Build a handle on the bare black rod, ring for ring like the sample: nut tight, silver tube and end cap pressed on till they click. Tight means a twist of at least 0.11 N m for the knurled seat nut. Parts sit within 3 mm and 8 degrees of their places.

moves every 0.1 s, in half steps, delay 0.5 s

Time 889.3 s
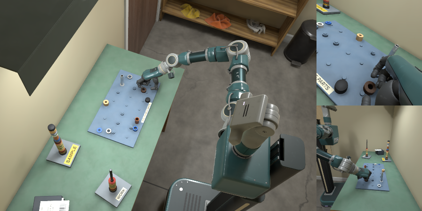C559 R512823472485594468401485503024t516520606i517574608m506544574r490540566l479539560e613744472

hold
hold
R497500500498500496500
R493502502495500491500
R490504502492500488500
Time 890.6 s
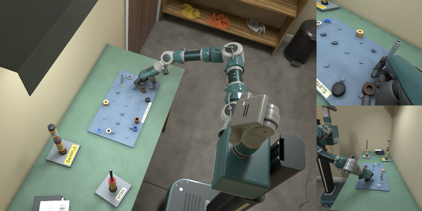C559 R510825473496592461400497503024t516520606i517574608m506544574r490540566l479539560e608748472

Rt500501500i500501500
Rt500503501
Rt499500500i500498499
Rt499501499i500494498m500500498r500500498l500501498
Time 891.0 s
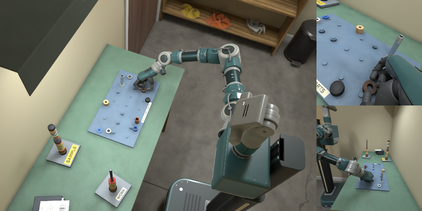C559 R509828473499591459400500503013t518527606i518568608m506544574r490540566l479539560e605751472

Rt500503498i501492497m500500497r500500497l501500497
R503498497m500500497r500500497l501500497
R503488497t500504499i501494498m500500497r500500497l501501497
R503474497t500503500m500500497r500500497l501500498
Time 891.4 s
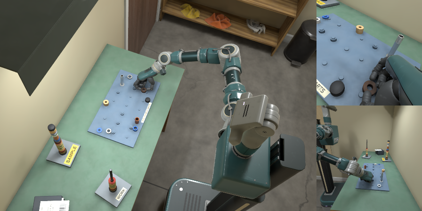C559 R509828473499591460400500503012t518528606i517568608m506544574r490540566l479539560e605751472

R500454497t500498502i499504503m500499503r500501503l500500502
R498444493500498500500t500497502l500499503
R496460492
R499484492m500501502r500500502l500500502
